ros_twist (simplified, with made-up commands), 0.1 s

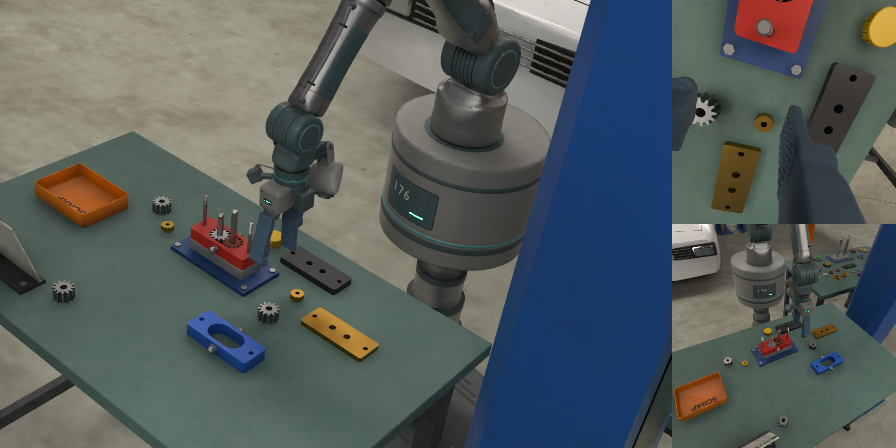R 546 60 100, -5 0 -100, -98 -20 5, 68. Base. Camera 1520 1192 1170, -57 -60 -56, -77 63 12

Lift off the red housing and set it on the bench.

twist: {linear: {x: 0.046, y: -0.233, z: 0.033}, angular: {x: 0.04, y: -0.06, z: 0.01}}
gripper: {position: 0.068}
cmd_vel: {linear: {x: 0.000, y: 0.000}, angular: {z: 0.00}}
